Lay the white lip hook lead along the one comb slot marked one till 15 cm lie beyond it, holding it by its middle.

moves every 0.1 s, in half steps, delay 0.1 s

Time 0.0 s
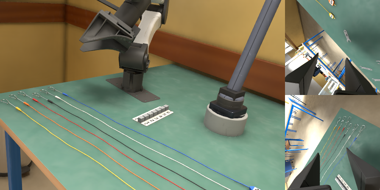C523 R470543420453574451484547587075 L557552298433567466574552457075

hold
R501502499499502499500
R504504496496502493494
R510508491495506486500
R518512484491510476492
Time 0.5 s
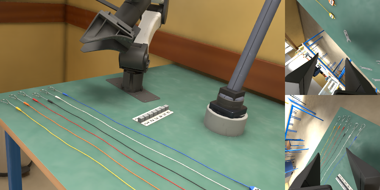C523 R471544420456575451487549586069 L557552298433567466574552457075

R522512480489514470500
R522510477486514467495
R524508473486514467500
R524510473486516467496
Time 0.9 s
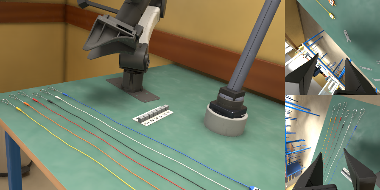C523 R475547417466580450504554584060 L557552298433567466574552457075

R524510476487518465500
R524510476487516465495
R524508473487516465500
R522508474489518464496
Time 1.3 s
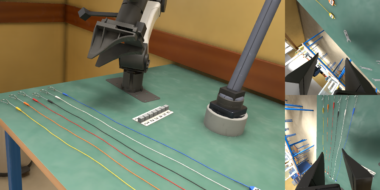C523 R480550413479583448525556579051 L557552298433567466574552457075

R521508476490518466500
R521508476490518466495
R521508476493518466500
R520508474495518464496
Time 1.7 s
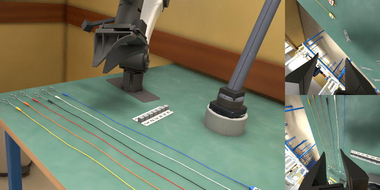C523 R485554409494584446550549571042 L557552298433567466574552457075

R520506474493518466500
R521506473493518466496
R522508474496518466500
R521508476497518464495
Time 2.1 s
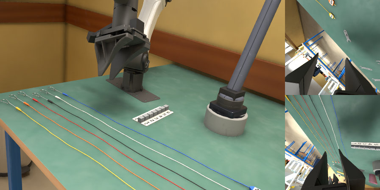C523 R489556406505583445566539564034 L557552298433567466574552457075

R521508476497518464500
R520506474497518464496
R520506474497518464500
R518508475499516466500
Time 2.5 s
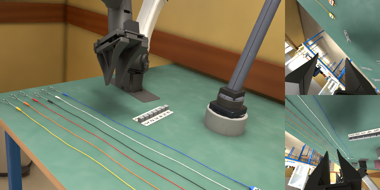C523 R493559402518580444580521556025 L557552298433567466574552457075

R517508477500514470500
R515508481501512475497
R512506486501510480500
R508504490501508486500
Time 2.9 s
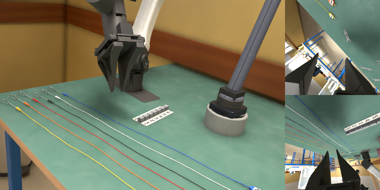C523 R496561398528576442588504548022 L557552298433567466574552457075

R506504495500504492500
R503504497500502494500
hold
hold
R506508492507496502500
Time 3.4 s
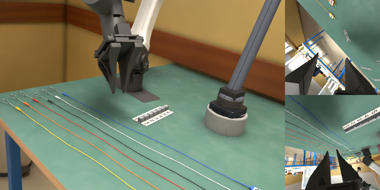C523 R497561397530575441589501546022 L557552298433567466574552457075

R511514485514490506500
R511516474519484512500
R514512465522480518500
R517514463524478521500
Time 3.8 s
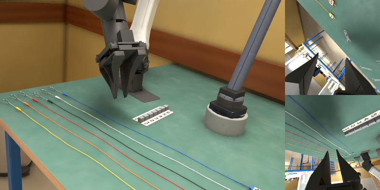C523 R499564396530581450586500552022 L557552298433567466574552457075

R517518465526478520500
R517522468529480520500
R517524468529480523500
R518524470527478524500
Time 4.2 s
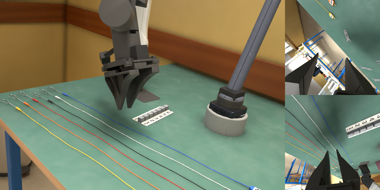C523 R502567389525592469577500564022 L557552298433567466574552457075

R518526470526480522500
R516532470526480522500
R514536471524482521500
R511532479519488515500
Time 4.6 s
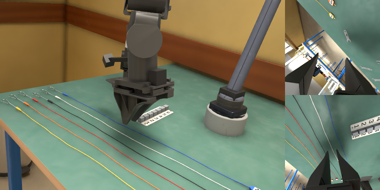C523 R506573382512599491567499575022 L557552298433567466574552457075

R506526489511492509500
R503516494
R502508496503498503500
hold
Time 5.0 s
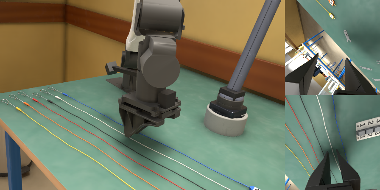C523 R507577381507600498564497577022 L557552298434567466574552457075

hold
R502508496497498503500
R502512496
R500518497498498504500
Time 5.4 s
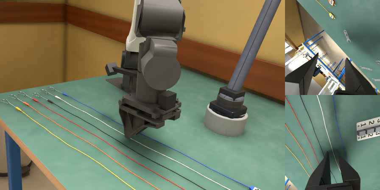C523 R507578380506600497563498577022 L557552298433567466574552457075

R499518501
R500520503
R500522506
R500524506
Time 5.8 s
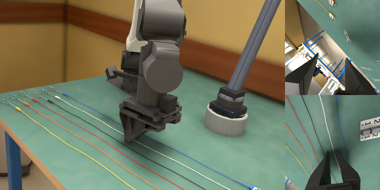C523 R507579379505600496563500578022 L557552298433567466574552457075

R500528506503500500489
hold
R500528503
hold
R498528504501498501488
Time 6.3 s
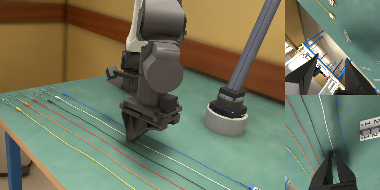C523 R507579379505600496563500578012 L557552298433567466574552457075

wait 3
R498526504
R498518507504500502500
R501504510504502502500
R504482516504510502500
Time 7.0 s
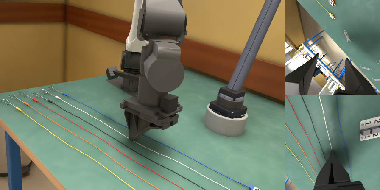C523 R507579379505600495563501578000 L557552298433567466574552457075

R510456523503518500500
R518438529500528500500
R523432528496536501500
R525442531496540501500
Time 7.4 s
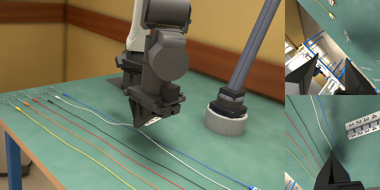C523 R510571386504600497575499566000 L557552298433567466574552457075

R525454534497540500500
R527468538497540500500
R525480542497540500500
R523502549499538501500
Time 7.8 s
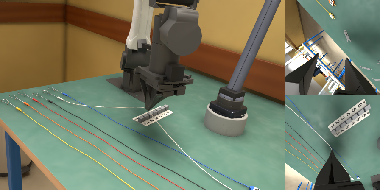C523 R515565391504600495589499546000 L557552298433567466574552457075

R517522549501536501500
R510540537501524501500
R499548520499514501500
R497542508
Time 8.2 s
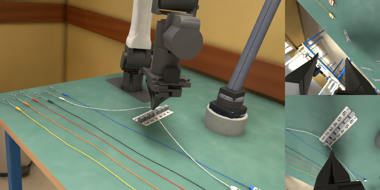C523 R517572399502600495596499527000 L557552298433567466574552457075

R497528503
R497514500
hold
R497506503
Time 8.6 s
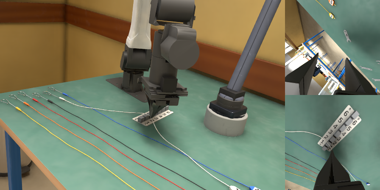C523 R517575399502600494596499526000 L557552298433567466574552457075

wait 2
R497508500
R496512498503500500500
R496518496503500497500
R497522494
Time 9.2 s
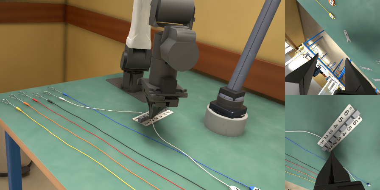C523 R517576399503600495596498526000 L557552298433567466574552457075

R505520493
R510518493
R516512491501496499500
R520506487501490499500
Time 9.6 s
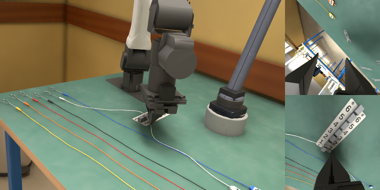C523 R518579398503600495596498526000 L557552298433567466574552457075

R523502484501484499500
R527502479499476499500
R529500476497468497500
R528500477497464497500
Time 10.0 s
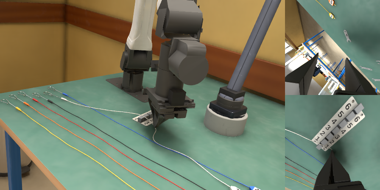C523 R521579396503600497593498538000 L557552298433567466574552457075

R525500480497462497500
R522502483499462499500
R519502485500466497500
R516502488501474499500
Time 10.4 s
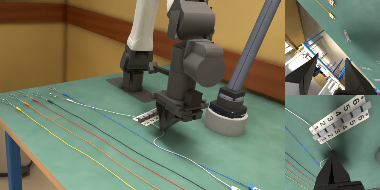C523 R525579393505600497581498559000 L557552298433567466574552457075

hold
hold
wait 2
R506502497499496499514
hold
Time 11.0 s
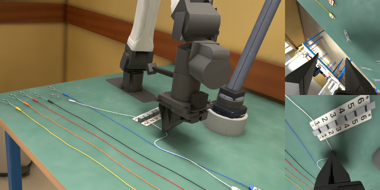C523 R526579392505600497576498565000 L557552298433567466574552457075

hold
hold
hold
hold
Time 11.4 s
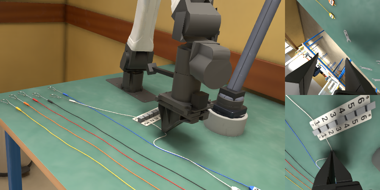C523 R526579392505600497575498566014 L557552298433567466574552457075

R503502497500498500508
R503500497
R503498497
R503488497
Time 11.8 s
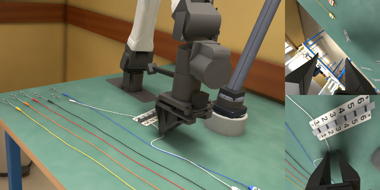C523 R526579392505600497575498566022 L557552298433567466574552457075

R500474500497500497500
R493450504490500492500
R485430508482502486518
R475428514475504482500
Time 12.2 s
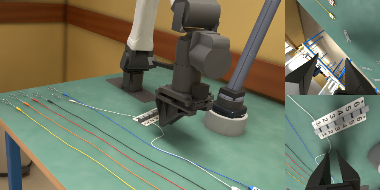C523 R525573393508600494575498566023 L557552298433567466574552457075

R468444524473506479525
R465460529471506477500
R468470527470506476517
R469474523470506476500
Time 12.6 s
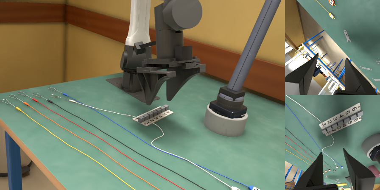C523 R519562396521594474578500562069 L557552298433567466574552457075

R471478521469504477500
R469482520469504477500
R471484518470504479500
R480488513478504485500
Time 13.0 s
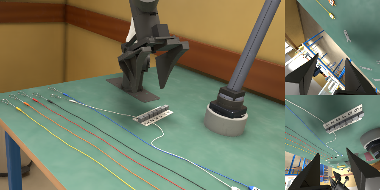C523 R513558400533583455581500559075 L557552298433567466574552457075

R488494508485502489500
R494498505492500494500
hold
hold
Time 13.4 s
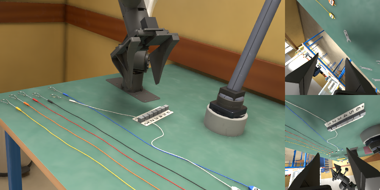C523 R511556401537576447582500557075 L557552298433567466574552457075

hold
hold
hold
hold
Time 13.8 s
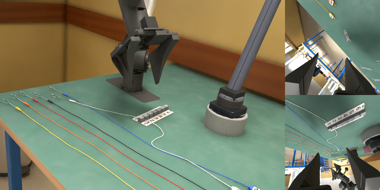C523 R511556401537576447582500557075 L557552298433567466574552457075

hold
hold
hold
hold
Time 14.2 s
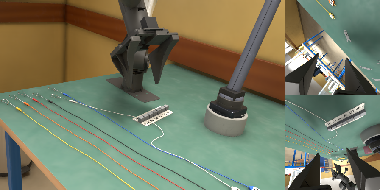C523 R511556401537576447582500557075 L557552298433567466574552457075

done
